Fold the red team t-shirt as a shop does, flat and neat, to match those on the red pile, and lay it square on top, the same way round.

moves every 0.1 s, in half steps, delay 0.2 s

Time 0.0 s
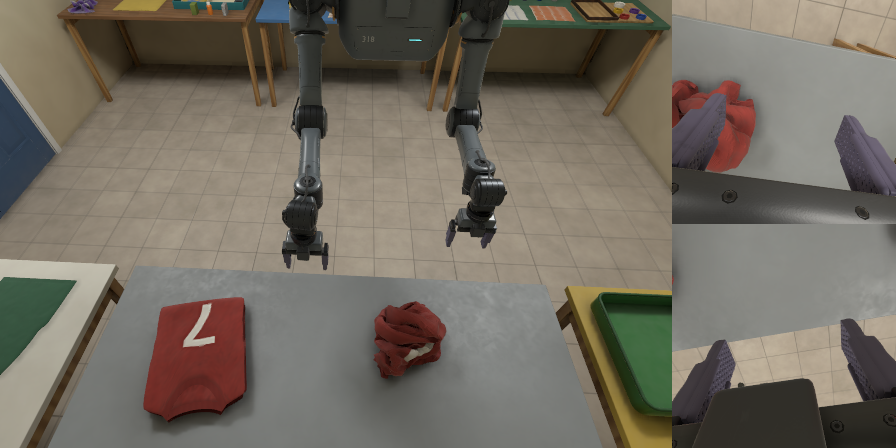C549 R478725405500600500400500507094e482665495 L596724422500600500600500493094e604678512

hold
B500505500
B500518500
B500533500
B500545500
B500549500
B500545500
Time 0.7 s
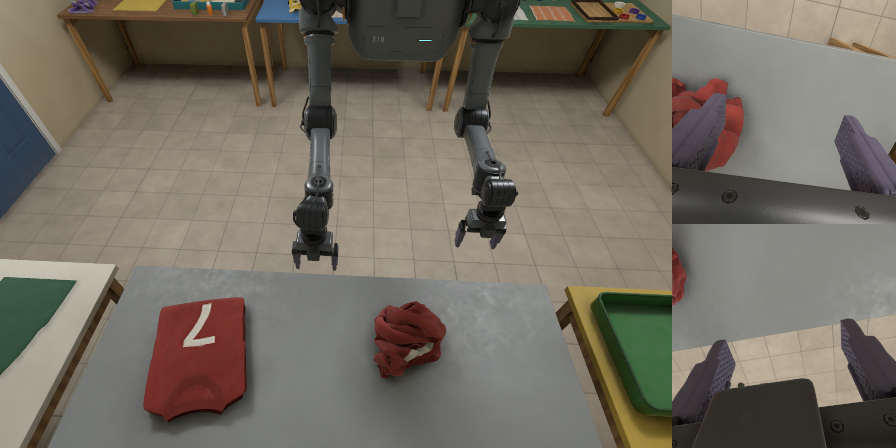C549 R491725404500600500400500507094e494665494 L609724421500600500600500493094e616678511

B500533500
B500517500
hold
hold
hold
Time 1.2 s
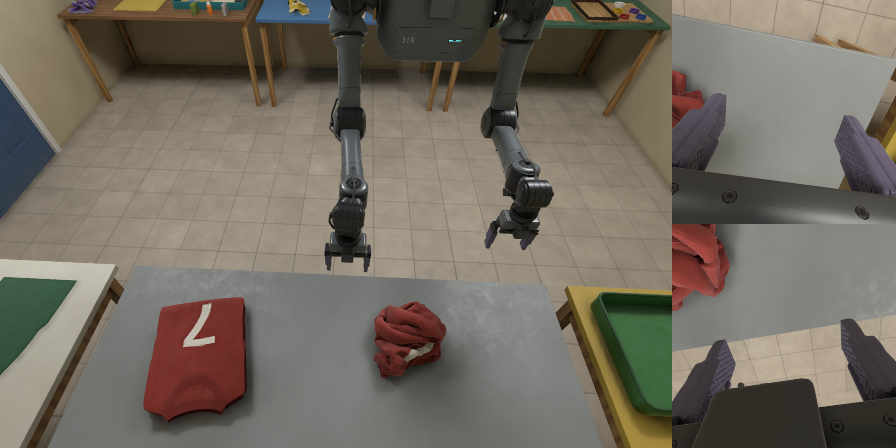C549 R506725403500600500400500507094e510665493 L625724420500600500600500493094e632678510

hold
hold
hold
R503502493496498500500 L505500492494500501500
R508504486490494499500 L511498484487500501500
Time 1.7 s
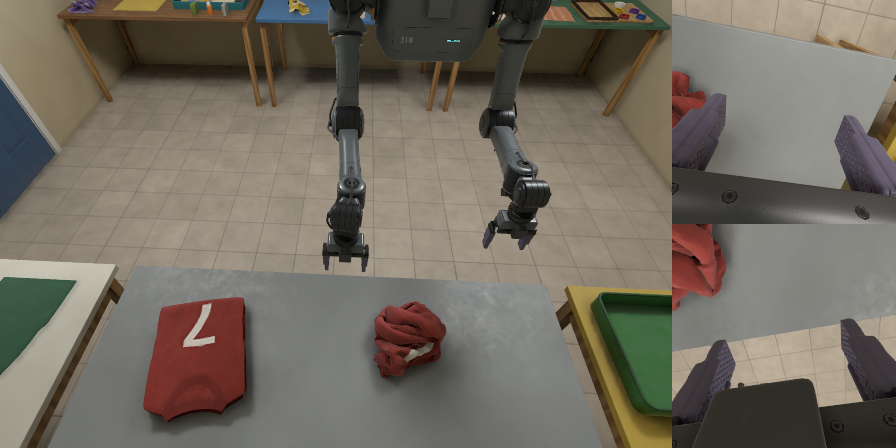C549 R506725403500600500400500507094e509665493 L624724420500600500600500493094e631678510

R513508478485490498500 L518496475479500501500
R513508471481488495497 L523498468475500501500
R514508468479486496500 L525496464473500502500
R517508469477486497496 L524494462470500501500
R518510468477486497500 L525496464470500501500
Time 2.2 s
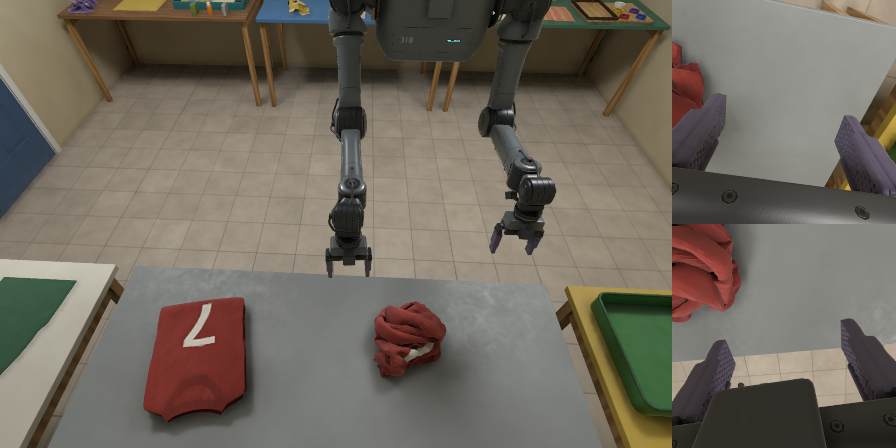C549 R509727396503599485400503497094e512667495 L629723412498598480600500493094e631679513

R518510471479486496500 L524496467472500500500
R515508470479488496500 L524494462472500500500
R517506469477488497500 L522494463472500503500
R517508469477486497500 L524494467472500503500
R515508470479486496497 L524494467470500501500
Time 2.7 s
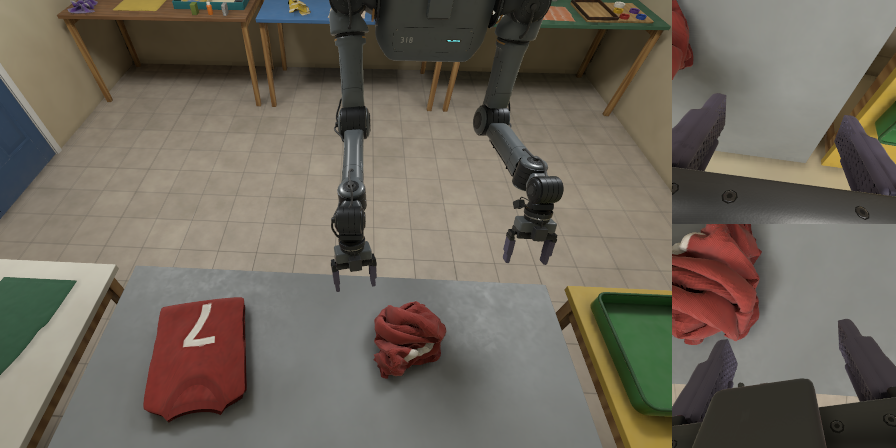C549 R513729388509594466401503484090e515668496 L636721402497589455600500493094e627680517

R517506469479486496500 L525494464470500501500
R519506470479486496500 L523492465472500500500
R518506471479486496500 L525490464472500500500
R516506472479488496500 L524492467473500502500
R512506477482490497500 L519494473478500502500
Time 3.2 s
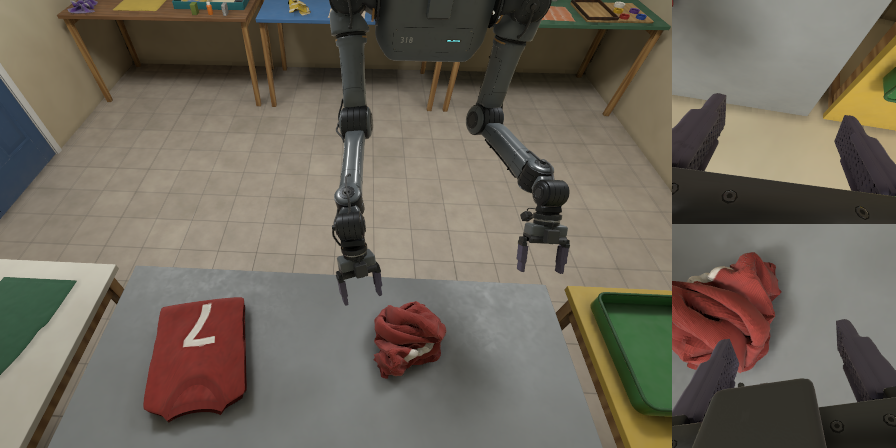C549 R518731379518585450405502470087e516667495 L643719392495574433600500493094e623680517

R510504485487492498497 L513496483484498500500
R505502492493496500500 L508496490491498501500
R501500497497500499497
R500500500500500500497
hold
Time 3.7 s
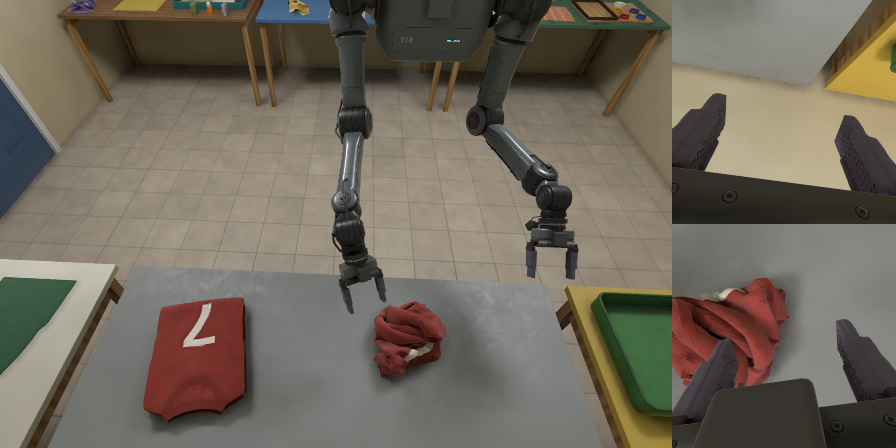C549 R520732375522579442407500464087e515666494 L646718388495564424600500494094e623679516

hold
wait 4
R500498500e504512502 Le496510500
Re505518504
Re505518504 L498498501e497516499
Re504518502 Le497516499
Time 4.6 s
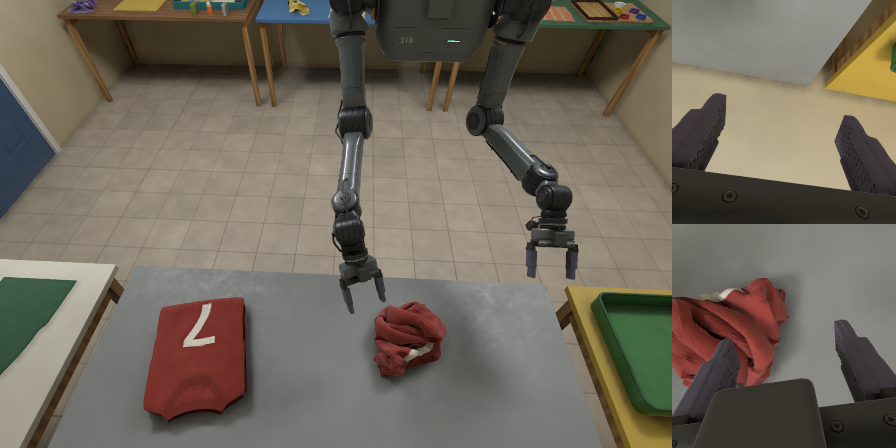C549 R520732375522579442407500464084e516668495 L646719388495564424600500494094e623681516

Re504522502 Le497520499
R500500500e504524502 Le498522497
Re505526504 Le498524497
Re505528504 Le498526497
Re504530502 Le497528495
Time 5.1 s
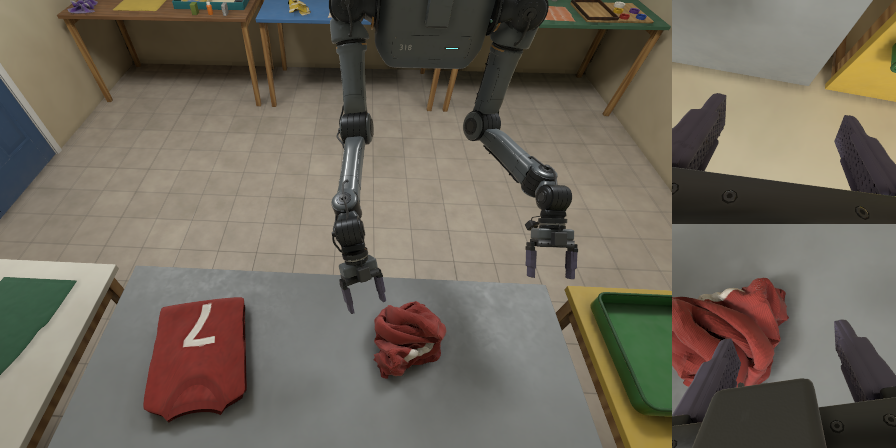C549 R520732375522579442407500464084e517674496 L646718388495564424600500493094e622687516

Re504532502 Le497530495
Re505534501 Le497530495
Re505534501 Le496532493
Re507536500 Le496534493
Re506538499 L500500500e497536490
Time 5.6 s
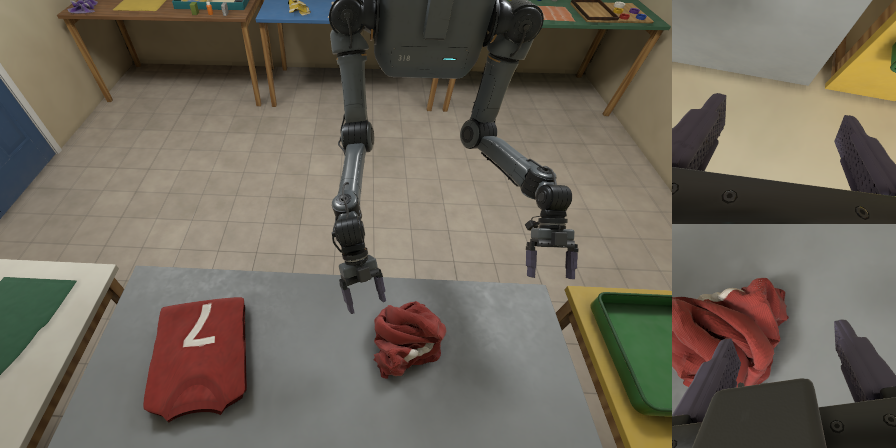C549 R520732375522579442407500464084e518684497 L646718388495564424600500494094e621695515

Re506538499 Le496536489
Re505538497 Le496536489
Re505536497 Le497536488
Re507536496 Le497536488
Re506536494 Le496536486
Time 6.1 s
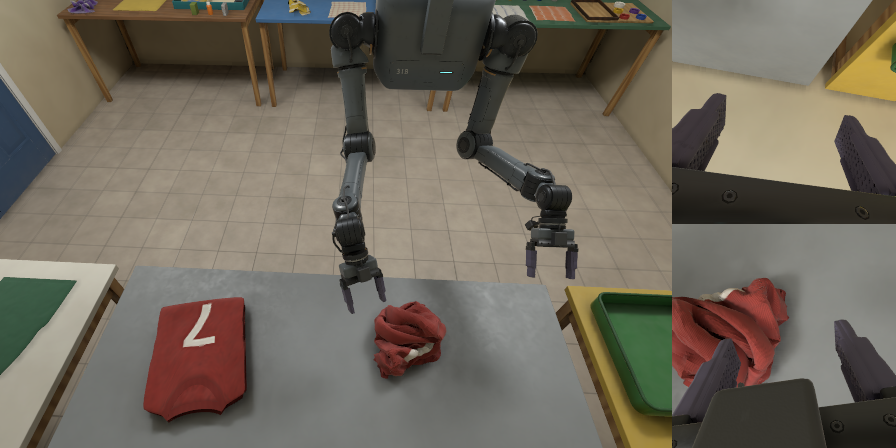C549 R520732375522579442407500464084e520694496 L646718388495564424600500493094e620705512

R500498500e506536494 Le495536484
Re505534492 Le494534482
Re505534492 Le494534482
Re505534492 Le496534481
Re507534491 Le496532481
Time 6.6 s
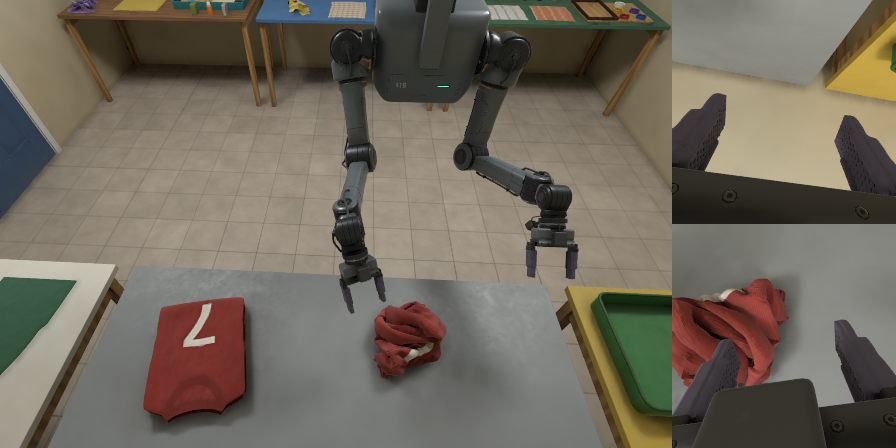C549 R520731375522579442407500464084e521704495 L646718388495564424600500493094e619715508

Re506532490 Le495532480
Re506532490 Le494532478
Re505532488 Le494532478
Re505532488 Le494530478
Re505530488 Le497530479
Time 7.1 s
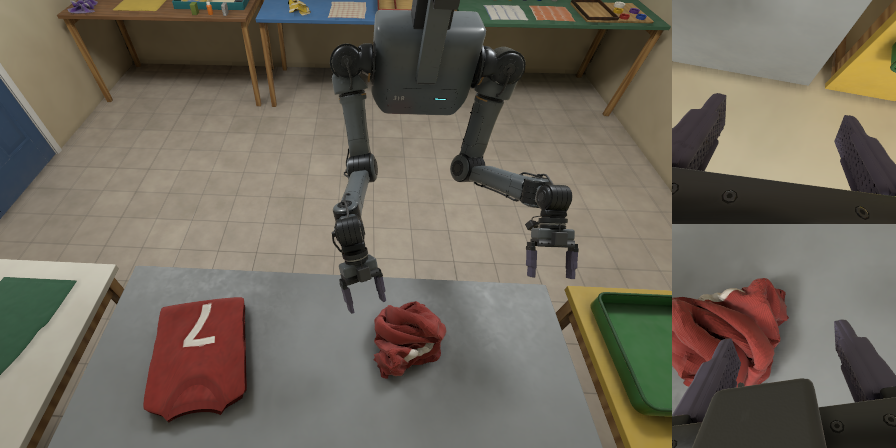C549 R520732375522579442407500464084e523714492 L646718388495565424600500493094e617724503

Re505530488 Le497530479
Re505530488 Le497530479
Re504538484 Le498536469
Re502516492 Le499516487
R499502498e502530485 Le498530473
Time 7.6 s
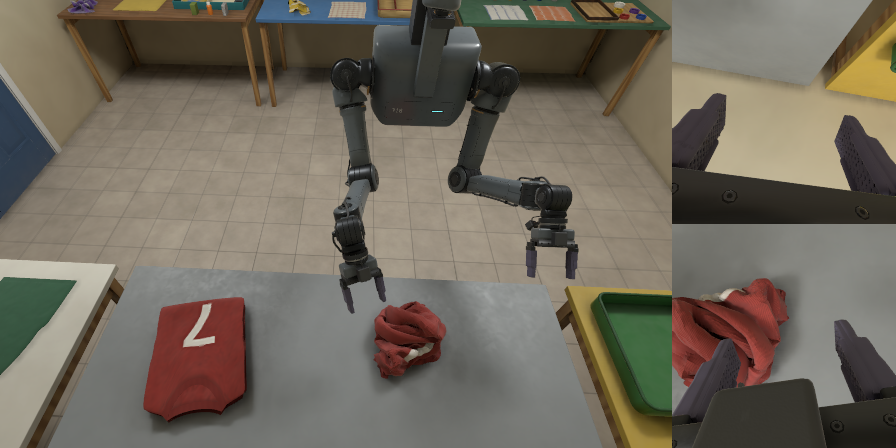C549 R520732376522579442407500464084e524721490 L646718388495564424600500493094e616732498

Re503526489 Le498524478
Re503518489 Le498518480
Re504520491 Le499520482
Re504520491 Le498520480
Re503512493 Le500512488
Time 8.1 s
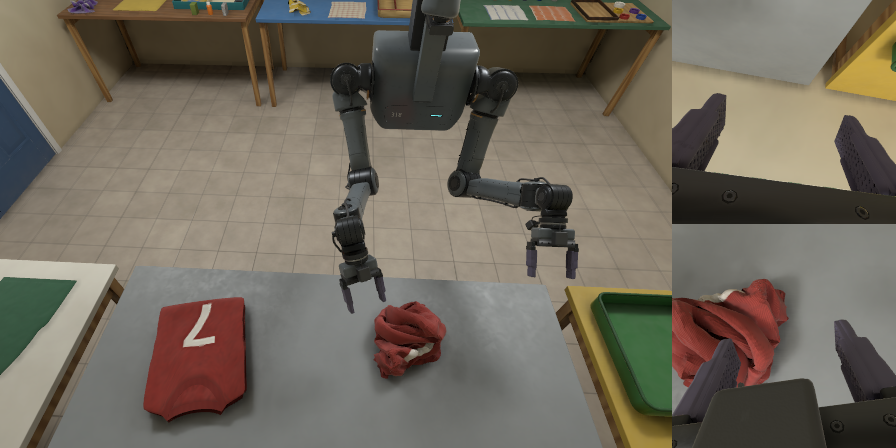C549 R520732375522579442407500464084e524723489 L646718388495564424600500493094e616733497

Re505532485 Le497530472
Re503526486 Le497524476
Re503522486 Le497522479
Re503528486 Le497528476
Re502526485 Le497524476
